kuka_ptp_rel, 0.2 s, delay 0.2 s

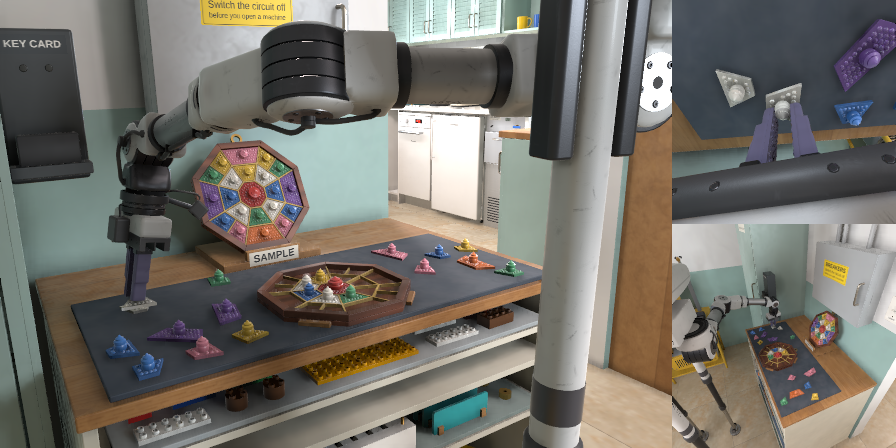R joints -89 95 109 69 91 74 86, 576 566 60, -7 20 -98, -93 -38 -1, 15. Torso joints 654. Base. Camera -309 513 365, 93 -29 -24, -30 -95 -3

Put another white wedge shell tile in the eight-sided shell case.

PTP_REL {A1 -2.01, A2 1.75, A3 -0.98, A4 9.75, A5 0.04, A6 2.53, A7 -14.16}
GRIP(0.4)
